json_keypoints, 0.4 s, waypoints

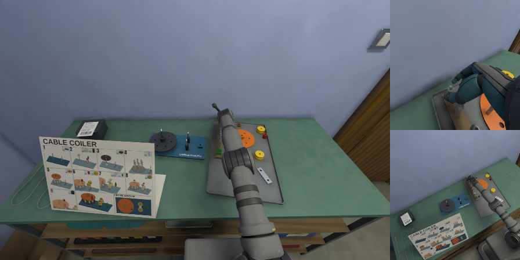R 793 -20 74, 57 33 -75, 50 -87 0, 16, tips 13 19 104, 13 59 106, 5 36 62. Base. Camera 24 157 675, 74 -1 -68, -2 -100 0
{"arm": {"points": [724.9, -59.8, 165.0, 783.8, -4.4, 74.5, 802.0, -35.8, 74.4], "thumb": [13.0, 18.9, 104.4], "index": [12.9, 59.5, 105.7], "middle": [4.8, 36.2, 61.8]}, "base": [0.0, 0.0, 0.000]}

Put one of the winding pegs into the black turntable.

{"arm": {"points": [725.9, -59.4, 150.1, 784.9, -4.0, 59.7, 803.0, -35.3, 59.6], "thumb": [13.0, 18.8, 104.4], "index": [12.7, 59.2, 105.7], "middle": [4.8, 36.3, 62.0]}, "base": [0.2, 0.1, 0.000]}
